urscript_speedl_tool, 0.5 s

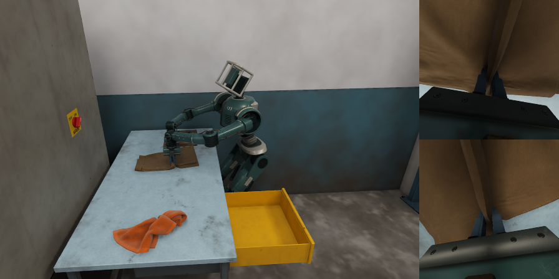R -281 868 1728, 1 100 -1, -99 1 -14, 14. L -261 870 1557, -1 100 1, 99 1 13, 12. Base. Camera 1686, 0 41 91, 100 1 0

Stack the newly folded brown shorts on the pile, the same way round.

speedl(in_tool([0.000, 0.001, -0.093, -0.01, -0.01, 0.01]), a=5) # right
rq_move(238) # right
speedl(in_tool([0.001, -0.004, -0.096, 0.00, -0.02, -0.02]), a=5) # left
rq_move(240) # left
set_base([0.000, 0.000, 0.000])
